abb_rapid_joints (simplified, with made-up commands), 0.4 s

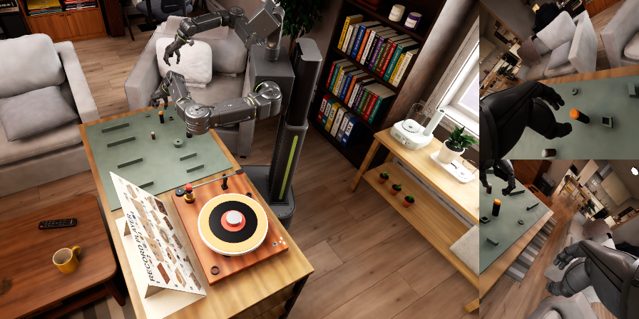R joints 117 71 -112 111 85 -56 23, 523 -286 180, 0 0 -100, 94 34 0, 31, tips 13 18 105, 20 61 105, 6 61 106, -8 34 56, -18 32 50. L joints 90 28 -91 101 58 -69 60, 558 14 117, -1 1 -100, -95 32 1, 32, tips 12 -17 104, 20 -62 105, 5 -61 105, -8 -34 55, -18 -32 50. Torso joints 644. Base. Camera 285 1257 1067, -7 -68 -73, -100 4 6
T_ROB_R: MoveAbsJ [116.9,70.7,-111.7,111.4,85.4,-55.6,23.3], v10, fine, tool0;
T_ROB_R: g_MoveTo 30.8;
T_ROB_R: Set_thumb [12.8,17.6,104.8];
T_ROB_R: Set_index [20.5,60.7,105.2];
T_ROB_R: Set_middle [5.7,61.2,105.5];
T_ROB_R: Set_ring [-8.4,34.0,55.7];
T_ROB_R: Set_little [-18.0,32.4,50.0];
T_ROB_L: MoveAbsJ [89.6,27.8,-90.8,100.6,58.4,-68.9,60.0], v10, fine, tool0;
T_ROB_L: g_MoveTo 31.9;
T_ROB_L: Set_thumb [12.1,-16.9,104.3];
T_ROB_L: Set_index [19.6,-61.5,105.4];
T_ROB_L: Set_middle [5.5,-61.3,105.0];
T_ROB_L: Set_ring [-8.5,-33.7,55.4];
T_ROB_L: Set_little [-18.1,-32.4,49.6];
Set_torso [644.1];
Set_base [0.0,0.0,0.0];

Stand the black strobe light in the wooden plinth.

T_ROB_R: MoveAbsJ [116.9,70.7,-111.7,111.4,85.3,-55.7,23.3], v10, fine, tool0;
T_ROB_R: g_MoveTo 30.7;
T_ROB_R: Set_thumb [12.9,17.6,104.9];
T_ROB_R: Set_middle [5.8,61.2,105.6];
T_ROB_R: Set_little [-17.7,32.6,49.4];
T_ROB_L: MoveAbsJ [87.3,25.6,-91.7,98.1,55.2,-67.2,61.0], v60, fine, tool0;
T_ROB_L: g_MoveTo 32.1;
T_ROB_L: Set_thumb [12.2,-16.7,104.4];
T_ROB_L: Set_index [19.9,-60.8,105.4];
T_ROB_L: Set_middle [5.5,-61.1,105.0];
T_ROB_L: Set_ring [-8.5,-33.9,55.4];
T_ROB_L: Set_little [-17.9,-32.4,49.7];
